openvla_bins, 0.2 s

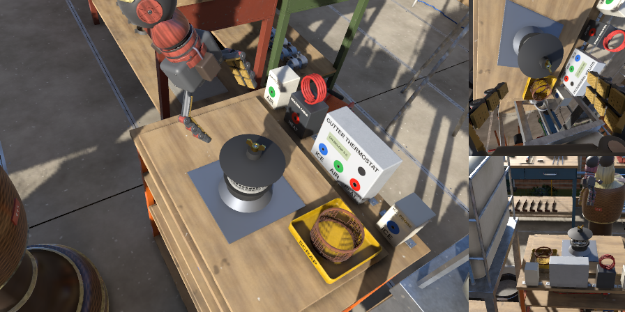R -12 -89 706, 40 48 78, 56 -80 21, 132. Camera 1580, 10 -62 -78

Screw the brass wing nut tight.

done
